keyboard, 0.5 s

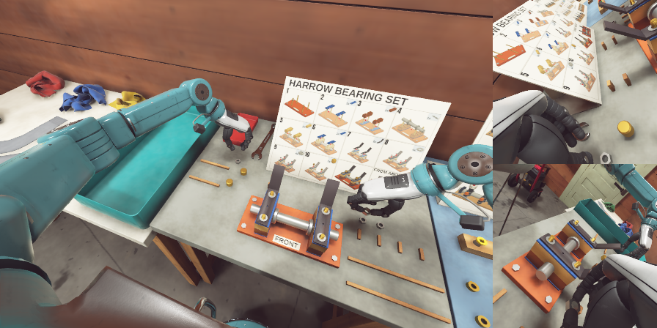R 290 467 252, 1 100 0, -95 1 32, 5, tips 18 32 106, 18 60 108, 6 44 63. L -28 487 503, -1 100 0, -98 -1 -18, 18, tips 15 -30 124, 21 -63 126, 4 -63 126. Base. Camera 564, 0 75 66, 100 0 0

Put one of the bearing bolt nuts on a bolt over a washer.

R> a79 r3 w11 e2 x5
